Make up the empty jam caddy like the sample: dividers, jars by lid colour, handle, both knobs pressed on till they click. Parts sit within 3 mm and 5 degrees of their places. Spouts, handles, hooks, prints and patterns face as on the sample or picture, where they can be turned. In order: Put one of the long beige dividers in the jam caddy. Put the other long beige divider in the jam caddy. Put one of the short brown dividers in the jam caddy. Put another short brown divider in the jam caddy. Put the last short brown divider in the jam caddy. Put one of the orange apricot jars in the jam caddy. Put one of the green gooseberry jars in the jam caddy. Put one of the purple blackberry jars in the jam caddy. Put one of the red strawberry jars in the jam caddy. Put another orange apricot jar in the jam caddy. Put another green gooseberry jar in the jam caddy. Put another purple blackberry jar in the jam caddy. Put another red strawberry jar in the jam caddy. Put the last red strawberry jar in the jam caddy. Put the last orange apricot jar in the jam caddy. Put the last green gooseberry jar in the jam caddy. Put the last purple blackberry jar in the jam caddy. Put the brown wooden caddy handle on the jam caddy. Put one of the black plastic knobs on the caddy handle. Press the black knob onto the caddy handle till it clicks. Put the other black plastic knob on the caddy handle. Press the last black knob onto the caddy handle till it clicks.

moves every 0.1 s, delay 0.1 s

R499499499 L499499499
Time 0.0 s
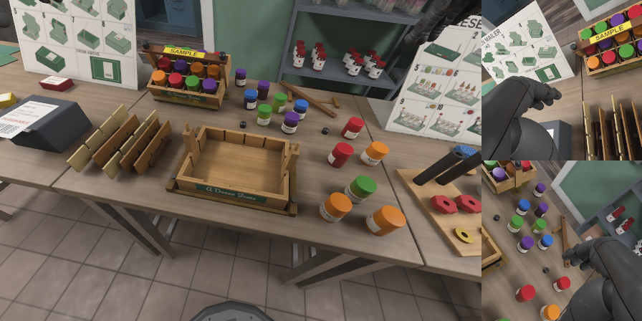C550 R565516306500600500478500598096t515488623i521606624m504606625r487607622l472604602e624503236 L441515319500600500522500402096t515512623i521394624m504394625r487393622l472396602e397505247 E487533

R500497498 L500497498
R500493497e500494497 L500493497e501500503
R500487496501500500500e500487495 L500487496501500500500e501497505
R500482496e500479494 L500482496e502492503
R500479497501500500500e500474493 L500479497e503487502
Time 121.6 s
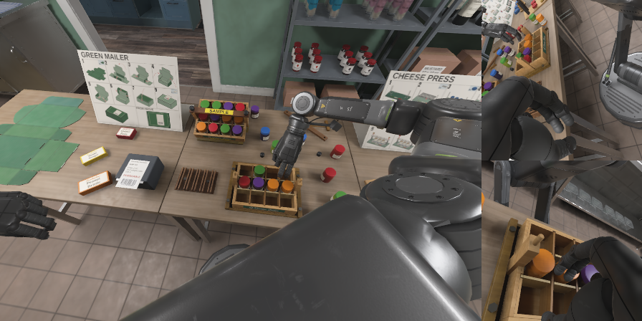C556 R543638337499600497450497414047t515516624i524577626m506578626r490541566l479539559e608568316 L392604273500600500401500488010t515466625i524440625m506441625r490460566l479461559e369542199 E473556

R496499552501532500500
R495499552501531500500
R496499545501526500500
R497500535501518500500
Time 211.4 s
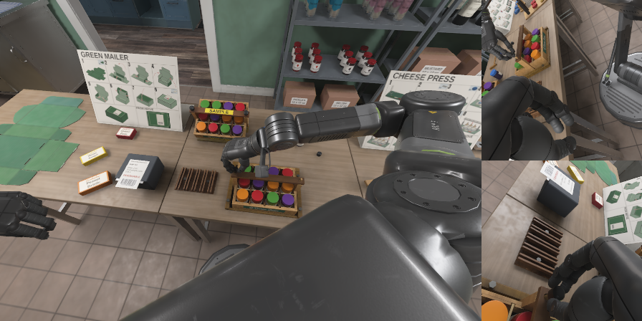C556 R498627326497600501404497529011t515532624i525557626m506559625r490542559l479541554e601569323 L392604273500600500401500488010t515466625i524440625m506441625r490460566l479461559e369542199 E473556

R500506501
R501506500
R501506499
R501506500
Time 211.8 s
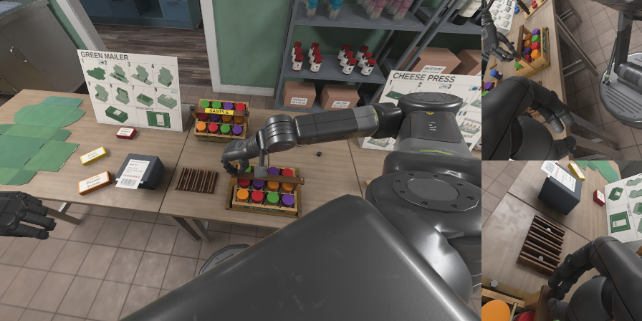C556 R498629326497600499405497530011t515532624i525557626m506559625r490542559l479541554e600569323 L392604273500600500401500488010t515466625i524440625m506441625r490460566l479461559e369542199 E473556

hold
hold
hold
Rt501503499i499498499m500498499
Rt500501500i500499500m500499500
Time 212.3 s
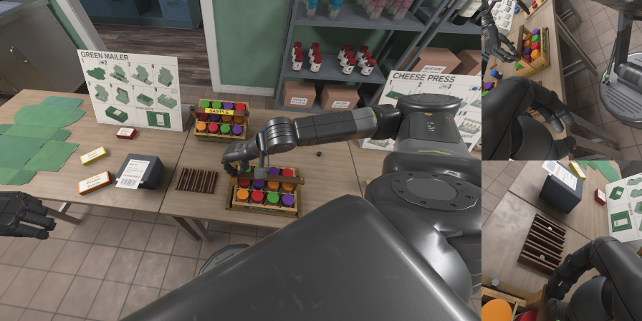C556 R498630326497600499405497530011t515532624i525557626m506559625r490542559l479541554e600570323 L392604273500600500401500488010t515466625i524440625m506441625r490460566l479461559e369542199 E473556

Rt500499500i500501500m500501500
Rt500498500i500502500m500502500
Rt500498500i500502500m500503500
Rt500497500i500503500m500503500
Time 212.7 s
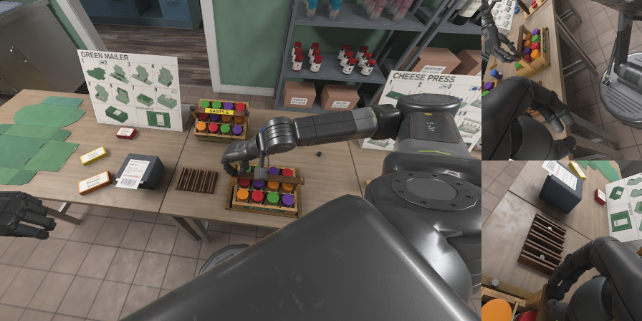C556 R498630326497600499405497530014t515530624i525558626m507560625r490542559l479541554e600570323 L392604273500600500401500488010t515466625i524440625m506441625r490460566l479461559e369542199 E473556

Rt500496500i500508500m500505500r500500502l500500502
Rt500498500i499507499r500498503l500498503
Rr500498504
Rt500501500i499501500r500498503l501499503
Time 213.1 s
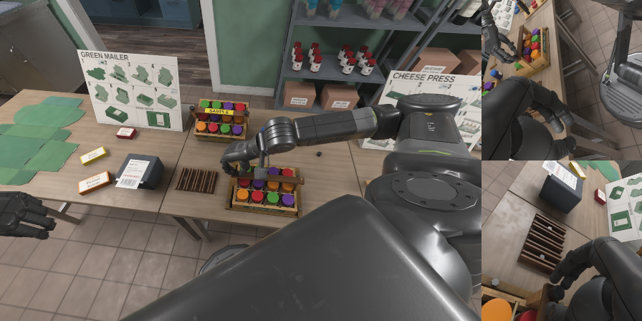C556 R498630326497600499405497530023t515527624i524565626m507565625r490541561l479540555e600570323 L392604273500600500401500488010t515466625i524440625m506441625r490460566l479461559e369542199 E473556

R500496500r500500502l500500502
R500488500r500500502e501492502
R498483500l500500502
R493486502r500500502
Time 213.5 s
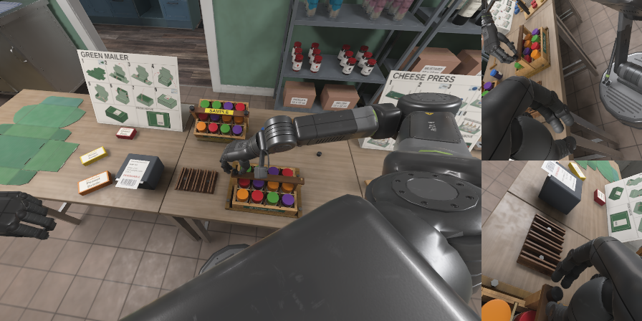C556 R498628326497600499405497530024t515528624i523566626m507566625r490540564l478539558e600568323 L392604273500600500401500488010t515466625i524440625m506441625r490460566l479461559e369542199 E473556

R489493504
R488499504501500500500r500501501
R492503503
R497506501
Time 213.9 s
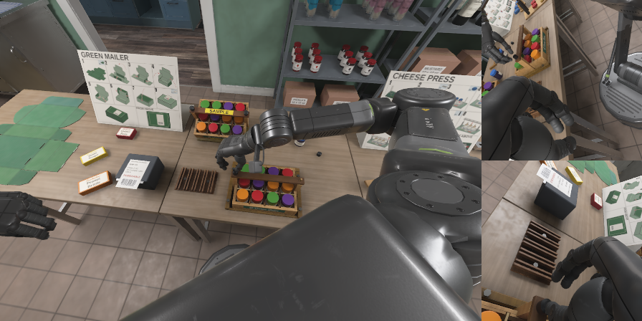C556 R494625328497600500405497530023t515528624i523566626m507566625r490540566l479539560e597569326 L392604273500600500401500488010t515466625i524440625m506441625r490460566l479461559e369542199 E473556

R500507500
R501508500
R501511500501500500500
R501513500
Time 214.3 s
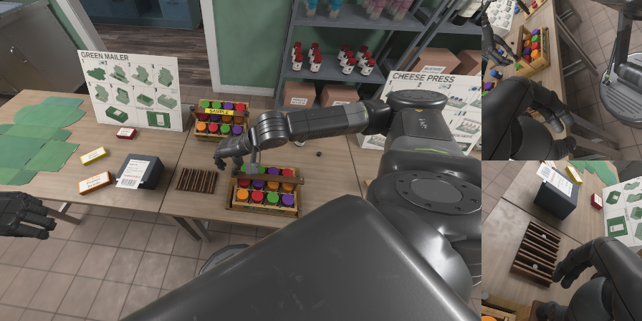C556 R493627328496600501405496530023t515528624i523566626m507566625r490540566l479539560e595570327 L392604273500600500401500488010t515466625i524440625m506441625r490460566l479461559e369542199 E473556

R501515500
hold
R502515502t501499501
hold
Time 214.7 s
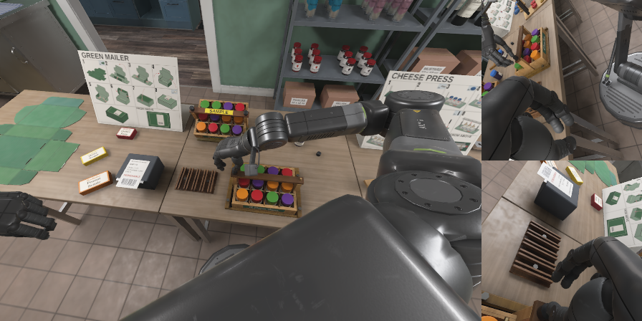C556 R492627328497600502405497530023t514528624i523566626m507566625r490540566l479539560e595571327 L392604273500600501401500488010t515466625i524440625m506441625r490460566l479461559e369543200 E473556

hold
R502506501t501499502
R503497501
R507494500500500501500t502498502
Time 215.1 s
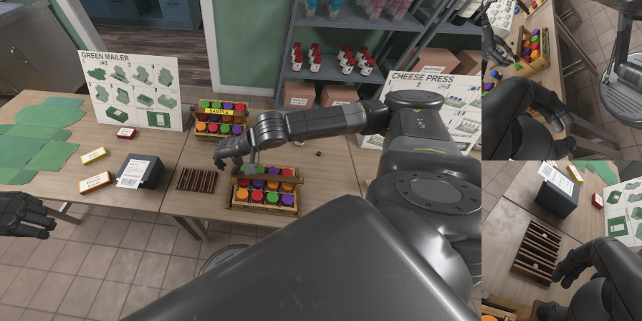C556 R493627328498600501405498530022t514529624i523566626m507566625r490540566l479539560e595571327 L392604273500600500401500488010t515466625i524440625m506441625r490460566l479461559e369543200 E473556

R513495497
R514500495t500500499
R511506496t499501499
R506511498
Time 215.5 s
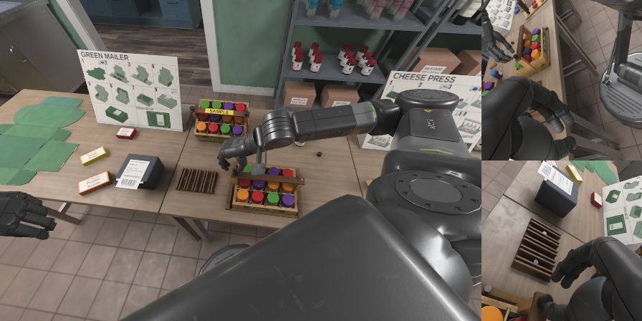C556 R497626327497600501405497530024t516527626i523566626m507566625r490540566l479539560e599569324 L392604273500600500401500488010t515466625i524440625m506441625r490460566l479461559e369542198 E473556

R502513500
R500509500
hold
R500500500
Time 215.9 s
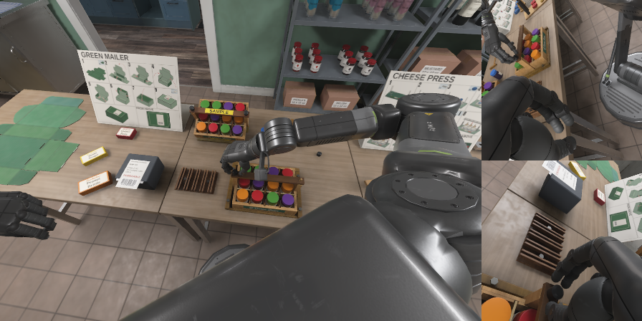C556 R498630326497600501405497530024t515528625i523566626m507566625r490540566l479539560e600570323 L392604273500600500401500488010t515466625i524440625m506441625r490460566l479461559e369542199 E473556

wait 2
Rt500506500i500493500m500495500
hold
Rt500506500i500493500m500495500
Ri500492500m500494500
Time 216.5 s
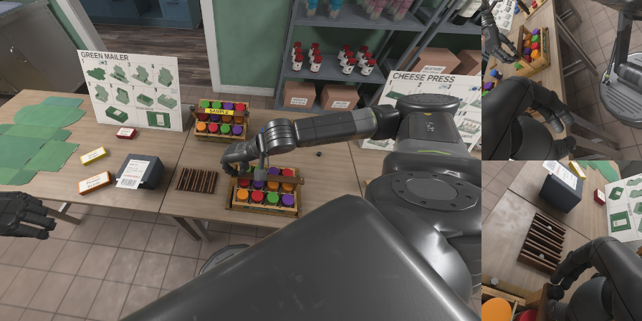C556 R498631326497600501405497530014t515532625i524561626m507562625r490540566l479539560e600570323 L392604273500600500401500488010t515466625i524440625m506441625r490460566l479461559e369542199 E473556

Rt500500499i500497499m500495500
Rt500503499i500496498m500499499
Rt500507498i499495498m500499499r500500499l500500499
Rr500500497l500501498
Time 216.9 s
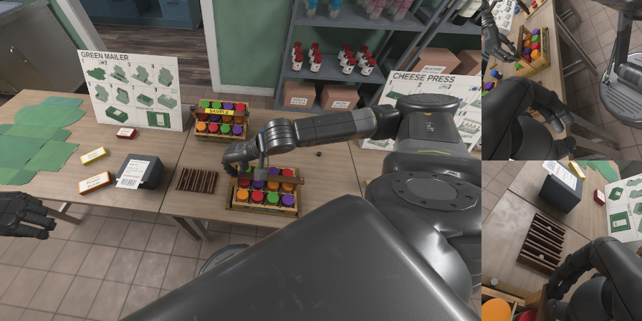C556 R498631326497600501405497530013t515531625i524558626m507559626r490540566l479539560e600570323 L392604273500600500401500488010t515466625i524440625m506441625r490460566l479461559e369542199 E473556

R501498500i499496499
R501497500t501506499r500500497l501501498
R501496500l500500498
hold
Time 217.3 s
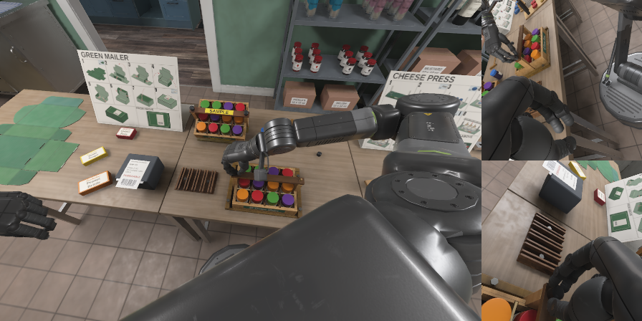C556 R498630326497600501405497530012t515533625i524559626m507560626r491540563l479540557e600570323 L392604273500600500401500488010t515466625i524440625m506441625r490460566l479461559e369542199 E473556

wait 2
Rt500503499i499497499
Rt499500500i500499500m500499500
Rt500499500i500501500m500501500
Rt500498500i500502500m500502500
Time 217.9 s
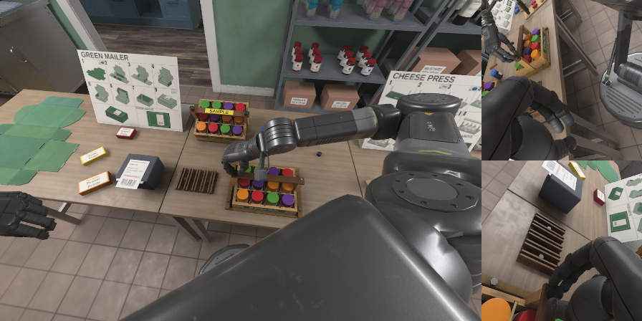C556 R498630326497600501405497530013t515532625i524559626m507560626r491540562l478540556e600570323 L392604273500600500401500488010t515466625i524440625m506441625r490460566l479461559e369542199 E473556

Rt500498500i500503500m500503500
Rt500497500i500503500m500504500
Rt500496499i500507499m500505499r500500502l500500501
Ri499505499m500503499l500500502
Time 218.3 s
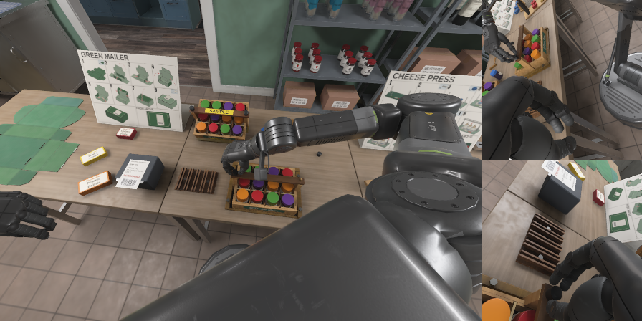C556 R498630326497600501405497530018t515530625i524562627m507563626r491540562l478540556e600570323 L392604273500600500401500488010t515466625i524440625m506441625r490460566l479461559e369542199 E473556

Ri499503499
Rt501500500r500500502l500500502
R501494500t500501500
R503483501r499500502l501500501
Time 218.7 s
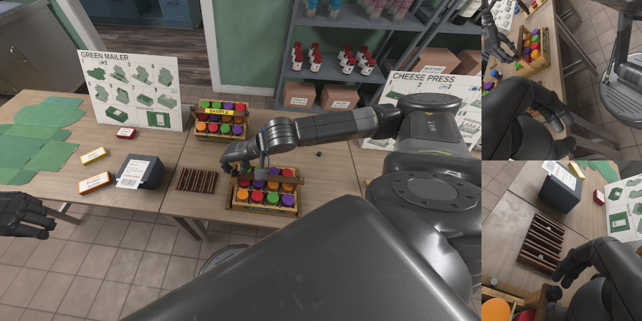C556 R498630326497600501405497530024t515527624i523566625m507566625r491540565l478539558e600569323 L392604273500600500401500488010t515466625i524440625m506441625r490460566l479461559e369542199 E473556

R514479506500501500500
R532485514500503500500
R546493519500507500500
R553497521500510500500
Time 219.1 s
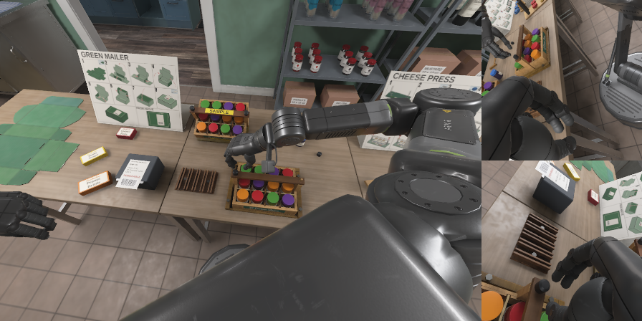C556 R506623330497600501406497533024t515528624i523566625m507566625r490540566l479539559e610562315 L392604273500600500401500488010t515466625i524440625m506441625r490460566l479461559e369542199 E473556

R553499521500512500500
R552500522500514500500
R552500523500515500500
R552500523500515500500
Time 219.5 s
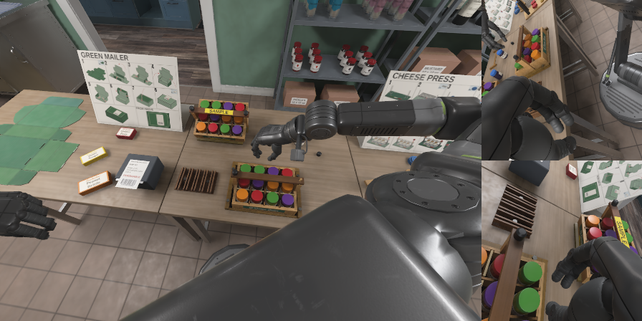C556 R525623338497600502412496547024t515528624i523566625m507566625r490540566l479539559e619553304 L392604273500600500401500488010t515466625i524440625m506441625r490460566l479461559e369542199 E473556

R552500522500515500500e514483468
R552501522500515500500
R551502522500515500500
R552505522499515499500
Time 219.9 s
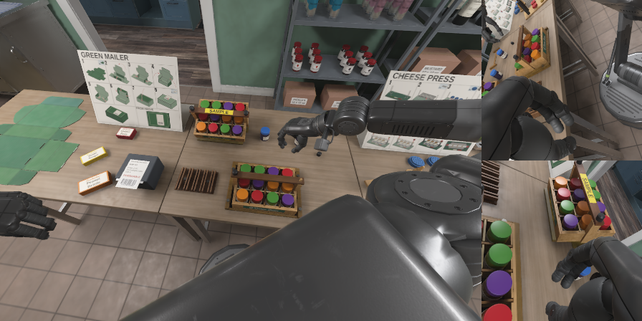C556 R546623347497600503424496565024t515528624i523566625m507566625r490540566l479539559e626545290 L392604273500600500401500488010t515466625i524440625m506441625r490460566l479461559e369542199 E473556

R551507523500515499500
R551511523500515500500
R549516521500515500500
R547522520500515500500
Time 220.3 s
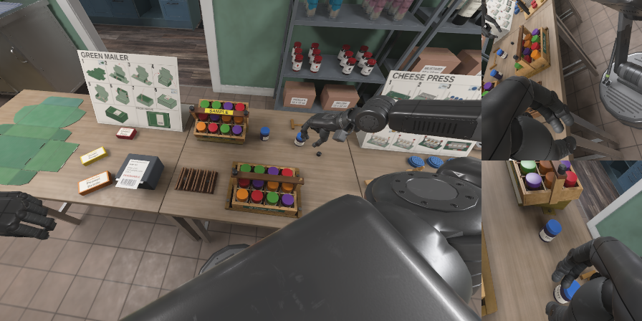C556 R570627357498600503441496581024t515528624i523566625m507566625r490540566l479539559e627540283 L392604273500600500401500488010t515466625i524440625m506441625r490460566l479461559e369542199 E473556

R540530518500514499500
R532538515500512499500
R520538510500509500500
R510531505500506500500
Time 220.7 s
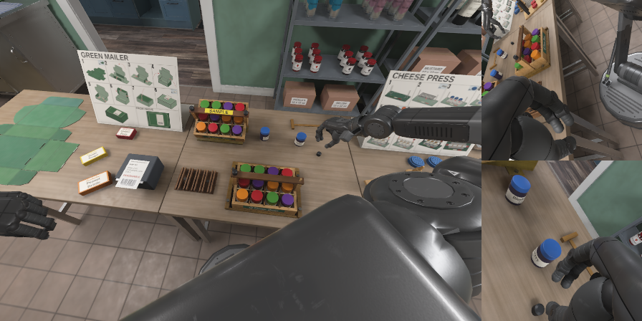C556 R586640363498600503457497590024t515528624i523566625m507566625r490540566l479539559e626545288 L392604273500600500401500488010t515466625i524440625m506441625r490460566l479461559e368542199 E473556

R503520502
R501508501501502499500
hold
hold
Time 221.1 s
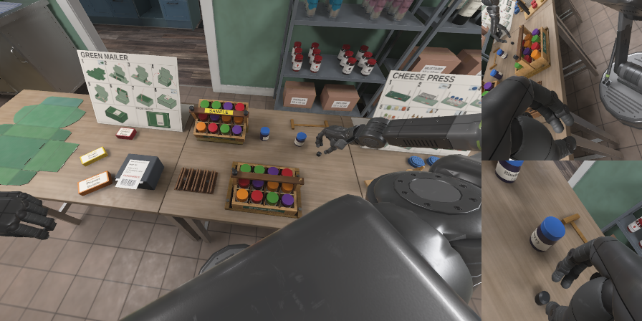C556 R588648364499600503462496592024t515528624i523566625m507566625r490540566l479539559e626548290 L392604273500600500401500488010t515466625i524440625m506441625r490460566l479461559e368542199 E473556

hold
R499510500
R498520500
R498523501
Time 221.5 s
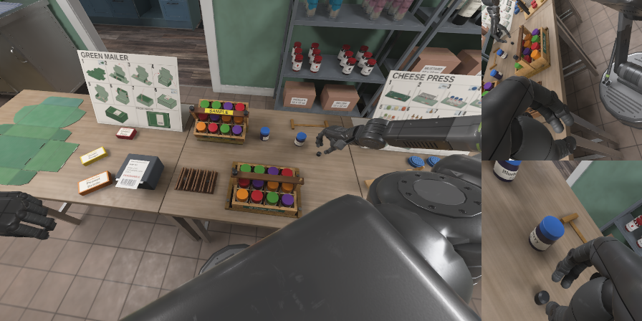C556 R588649364499600503462496592024t515528624i523566625m507566625r490540566l479539559e626549291 L392604273500600500401500488010t515466625i524440625m506441625r490460566l479461559e369542199 E473556

R499518501500499500500
R500511500
hold
hold
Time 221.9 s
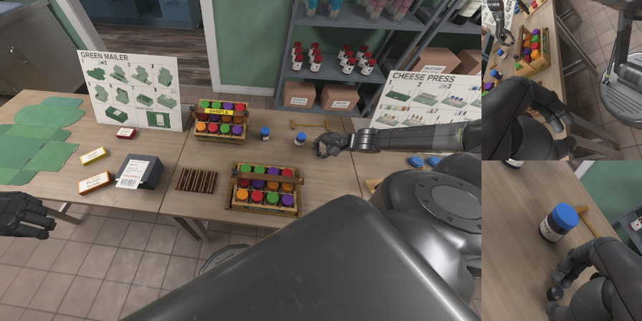C556 R587657364499600503461497592024t515528624i523566625m507566625r490540566l479539559e624553294 L392604273500600500401500488010t515466625i524440625m506441625r490460566l479461559e368542199 E473556

hold
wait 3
R499500501
hold
hold
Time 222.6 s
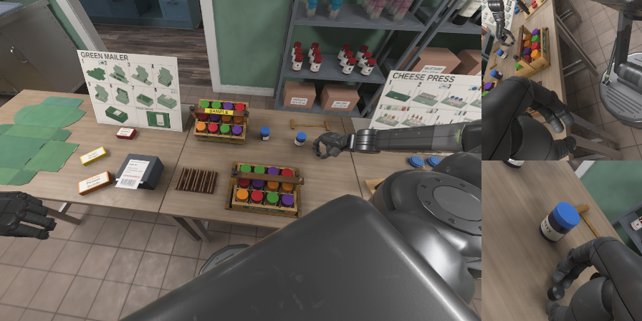C556 R587657364499600503461496592024t515528624i523566625m507566625r490540566l479539559e624553294 L392604273500600500401500488010t515466625i524440625m506441625r490460566l479461559e368542199 E473556

Rt501500500
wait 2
Rt501504500i500495500m499495500
R499500500
Ri500495500m500495500
Rt501505500i500495500m500495500
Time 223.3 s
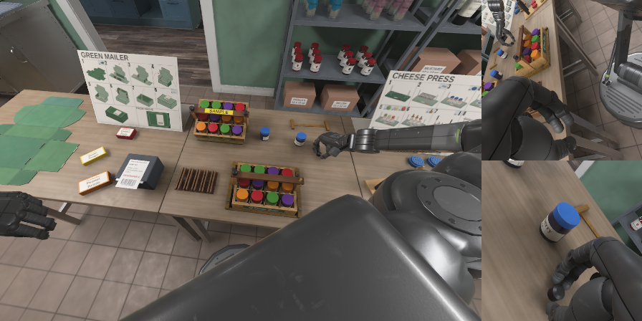C556 R587657364499600503461497592020t514528624i524563625m506563625r490540566l479539559e624553295 L392604273500600500401500488010t515466625i524440625m506441625r490460566l479461559e369542199 E473556

Rt501505500i500495500m500495500
Rt501505500i500495500m500495500
Rt501501500i500495500m500495500
Rt501504499i500499499m500499499
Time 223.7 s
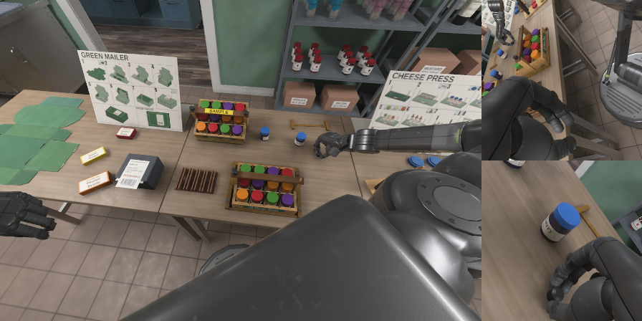C556 R587657364499600503461497592013t514530625i524558626m506557626r490540566l479539559e624553295 L392604273500600500401500488010t515466625i524440625m506441625r490460566l479461559e369542199 E473556

Rt502508498i499498499m500498498r500500499
Rt502511497m500498498r500500497l500500497
R500495501i499497499
R500483502r500500497
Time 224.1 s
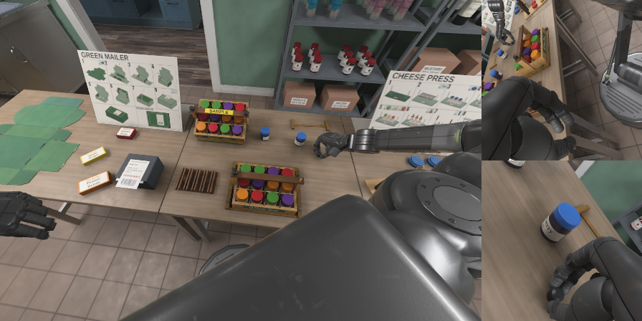C556 R587657364499600503461497592012t514530624i523557625m506557625r490540565l479540559e624553295 L392604273500600500401500488010t515466625i524440625m506441625r490460566l479461559e369542199 E473556

R500473501500499500500t501508499m500496499r500500497l501501498
R500468499500496500500l501501498
R499467499500493500500r500500497l501501498e502476491
R497467498500491500500e502480490
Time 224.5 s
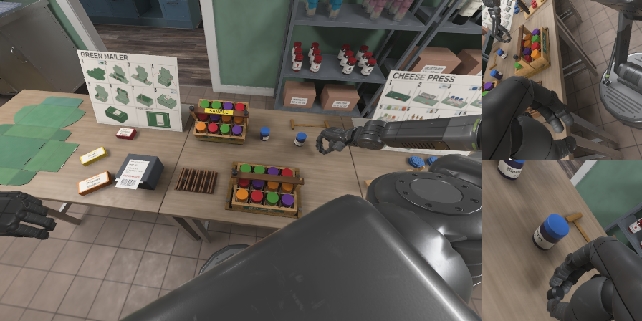C556 R587648363499600503459497591011t515532625i523558626m507558626r490540561l479540555e625547291 L392604273500600500401500488010t515466625i524440625m506441625r490460566l479461559e368542199 E473556

R492467493500488500500t501508498r500501498l500500498
R488468488500485500500
R484470482500483500500
R477474472500479501500r500501499l500501499
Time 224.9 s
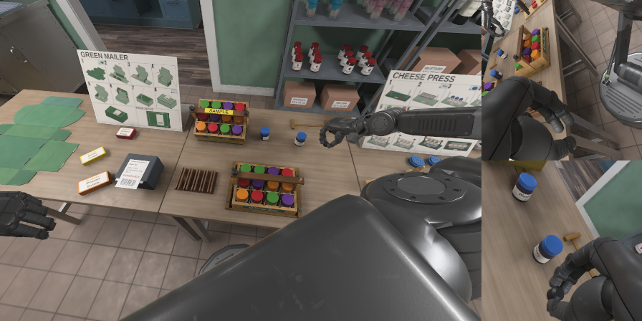C556 R585635361499600503445497584011t515531625i523558626m507557626r490541559l479541553e627540285 L392604273500600500401500488010t515466625i524440625m506441625r490460566l479461559e368542199 E473556

R470480462500476501500
R466488457500474500500
R464494456499473500500
R464498456499474500500
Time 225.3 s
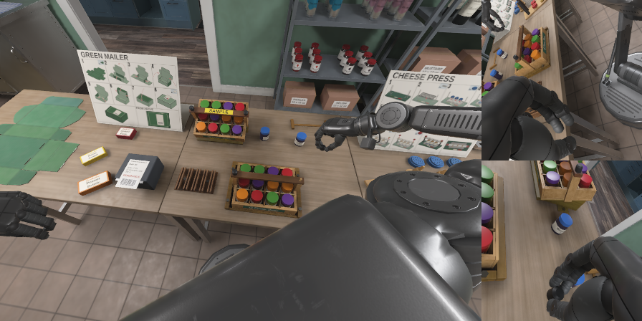C556 R574626347498600503422496562011t515532625i523558626m507558626r490541558l478542552e628538277 L392604273500600500401500488010t515466625i524440625m506441625r490460566l479461559e368542199 E473556

R464499456499474500500
R466500457500475500500
R468500460500477500500
R474500469499483500500
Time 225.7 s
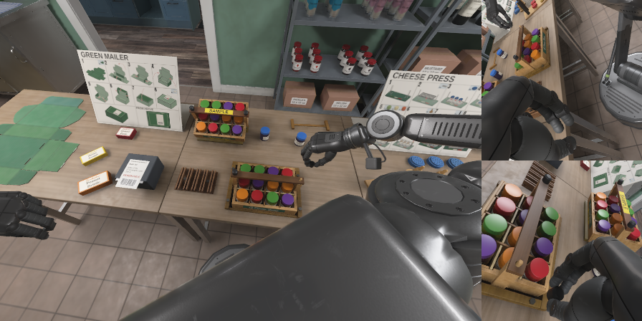C556 R558626327497600502404497526011t515532625i523558626m507558626r490541558l478542552e629539276 L392604273500600500401500488010t515466625i524440625m506441625r490460566l479461559e369542199 E473556

R482500479499489500500t500508498r500501499
R491500490
hold
hold
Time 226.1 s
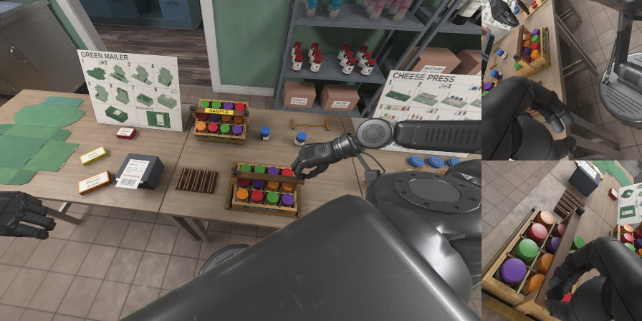C556 R552626319497600501401497513011t514532625i523558626m507558626r490542557l478542552e629539277 L392604273500600500401500488010t515466625i524440625m506441625r490460566l479461559e369542199 E473556

hold
hold
R499503501500500501500
R499507501501500502500
R499509501
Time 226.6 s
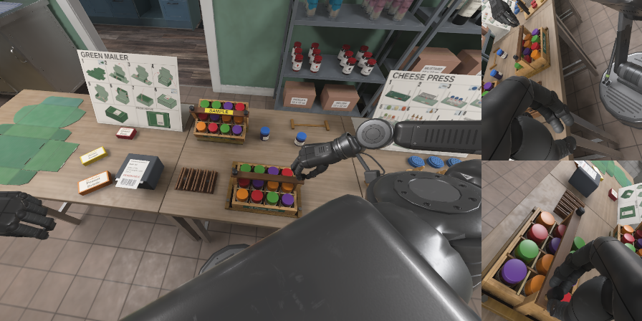C556 R552627319497600500401497513011t514532625i523558626m507558626r490542557l478542552e629539278 L392604273500600500401500488010t515466625i524440625m506441625r490460566l479461559e369542199 E473556

R500508501
R500505501
Rt500505498i500497499m499497498r500500501
R499500500l501499501
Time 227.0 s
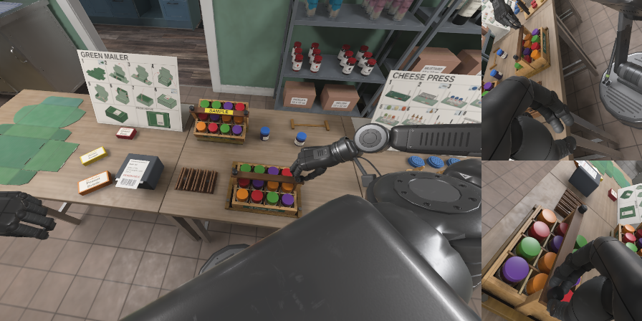C556 R552630320495600501401495513011t514532625i523558626m507558626r490542557l478542552e628540279 L392604273500600500401500488010t515466625i524440625m506441625r490460566l479461559e369542199 E473556

hold
Ri500498499r500499501l500499502
Rt500503500i500499500m500499500l500500501
Rt500500501i500501500m501500500r500500499l500501499
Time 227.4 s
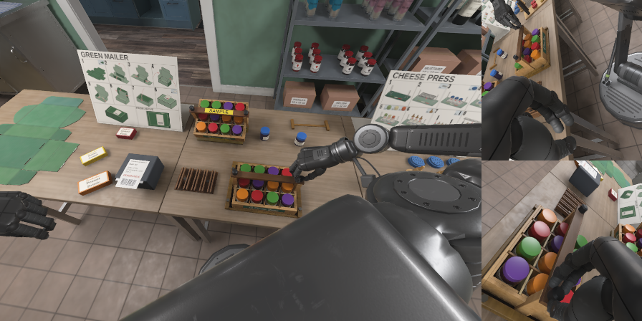C556 R552630320495600501401495513011t514531624i524557625m506557625r490542558l479541553e628540279 L392604273500600500401500488010t515466625i524440625m506441625r490460566l479461559e369542199 E473556

Rt500499500m500501500r500501499
Rt500499500i500502500m500502500
Rt500498499i500503500m500502500
Rt500497500i500503500m500503500
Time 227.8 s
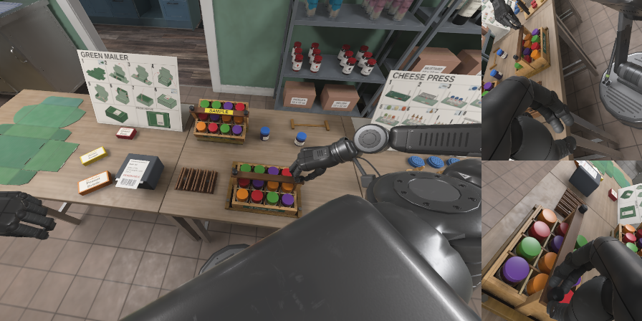C556 R552630320495600501401495513014t514530625i524559625m506559625r490542558l478542552e628540279 L392604273500600500401500488010t515466625i524440625m506441625r490460566l479461559e369542199 E473556

Rt501496500i500507500m500506500r500499502l500499502
Rt501499500r500498504l500498505
Rm500504500r500497504
Rr500498504l500500503
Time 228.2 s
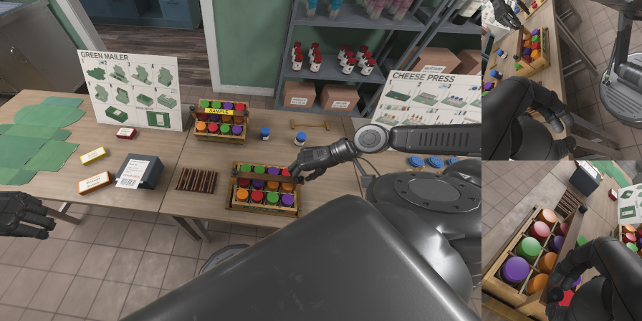C556 R552630320495600501401495513024t514526625i524566625m506565625r490541561l478540555e628540279 L392604273500600500401500488010t515466625i524440625m506441625r490460566l479461559e369542199 E473556

R500495501r500500502l500500502
R500487501r500500502
R497483501r500500502
R491487501l501500501
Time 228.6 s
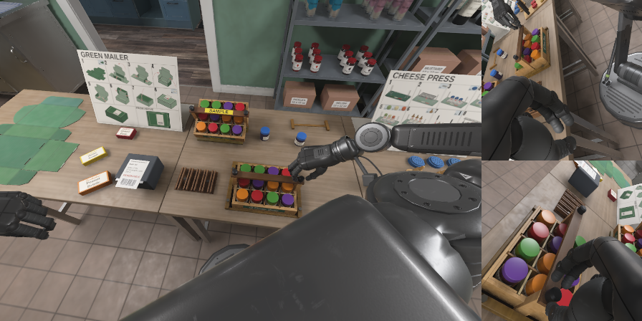C556 R552628320495600501401495513024t515527625i524566625m506566625r490540563l478540558e629539278 L392604273500600500401500488010t515466625i524440625m506441625r490460566l479461559e369542199 E473556

R488494502r500501502l501499501
R488500503
R491504502499500499500
R495506501
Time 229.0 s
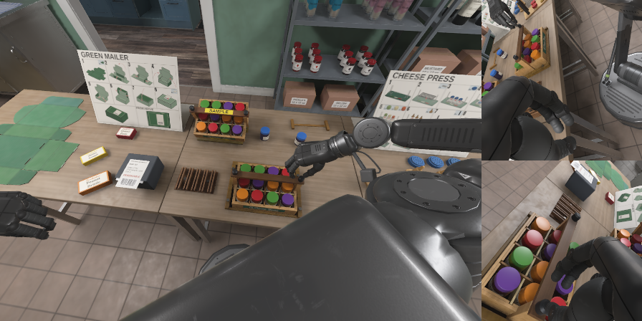C556 R547625320495600501401495513024t515527625i524566625m506566625r491540566l479539559e628540281 L392604273500600500401500488010t515466625i524440625m506441625r490460566l479461559e369542199 E473556

R499507501
R500508500
R501511500
R500514500
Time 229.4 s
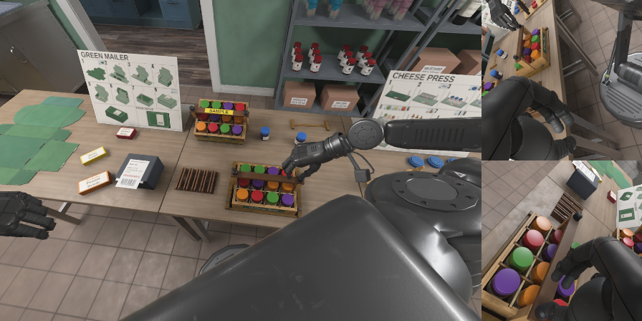C556 R547627321497600501401496513023t514528624i524566625m506566625r491540566l479539559e628541283 L392604273500600500401500488010t515466625i524440625m506441625r490460566l479461559e369542199 E473556

R500514501
R500514501t501500501
hold
hold
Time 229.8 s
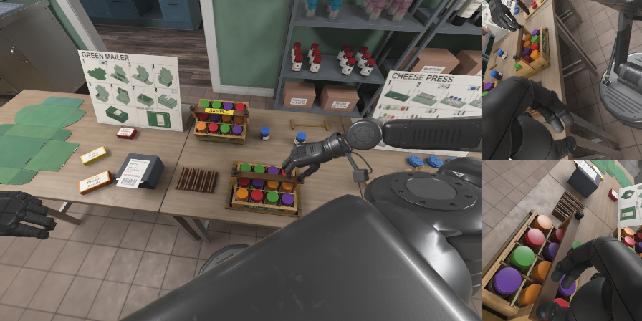C556 R547627321498600501401498513023t514528624i524566625m506566625r491540566l479539559e628541284 L392604273500600501401500488010t515466625i524440625m506441625r490460566l479461559e369542200 E473556

hold
R500505500
R501496500t501499502
R506493500
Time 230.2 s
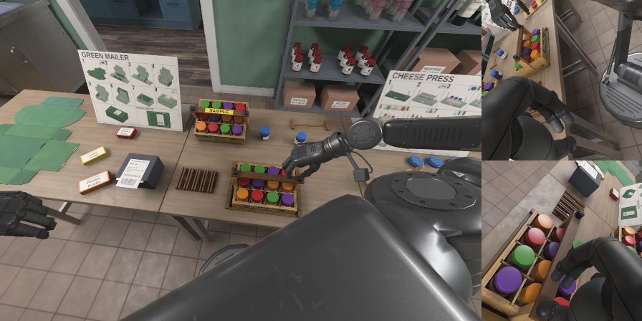C556 R547626321498600500401498513023t515528625i524566625m506566625r491540566l479539559e628540283 L392604273500600500401500488010t515466625i524440625m506441625r490460566l479461559e369542199 E473556

R512494498
R513500497t500500499
R509507498500500500500t499500499
R505512500
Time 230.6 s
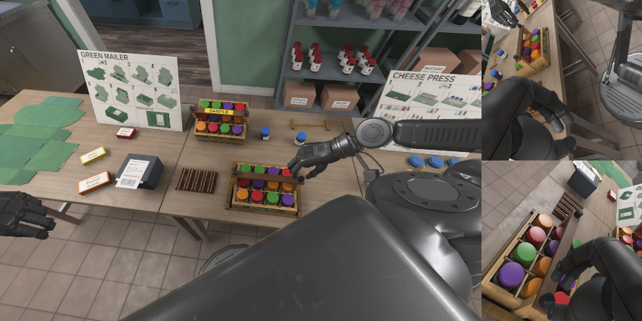C556 R552626320496600501401496513023t516528625i524566625m506566625r491540566l479539559e628539278 L392604273500600500401500488010t515466625i524440625m506441625r490460566l479461559e369542199 E473556

R501513501
R500509502
hold
hold
